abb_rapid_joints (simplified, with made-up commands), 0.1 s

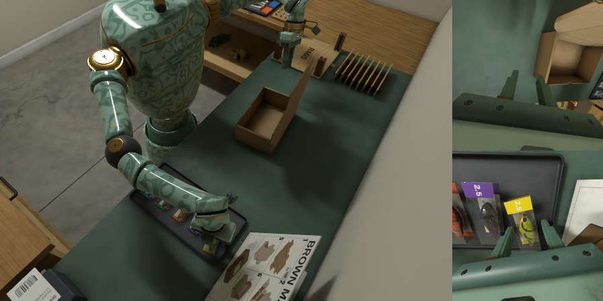R joints 93 38 -76 48 115 -112 -60, 648 -392 24, 0 0 -100, 96 28 0, 52. L joints 98 73 -70 120 131 -98 83, 466 280 145, 20 -33 -92, 6 -94 34, 35. Torso joints 236. Base. Camera 817 -555 817, -35 45 -82, 79 62 0
T_ROB_R: MoveAbsJ [93.4,37.9,-75.6,48.3,115.4,-111.9,-60.1], v10, fine, tool0;
T_ROB_R: g_MoveTo 52.1;
T_ROB_L: MoveAbsJ [97.9,73.5,-70.2,120.1,131.1,-98.3,83.0], v10, fine, tool0;
T_ROB_L: g_MoveTo 35.0;
Set_torso [236.0];
Set_base [0.0,0.0,0.0];

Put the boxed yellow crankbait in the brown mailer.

T_ROB_R: MoveAbsJ [93.4,38.0,-75.6,48.5,115.5,-112.1,-60.0], v10, fine, tool0;
T_ROB_R: g_MoveTo 49.1;
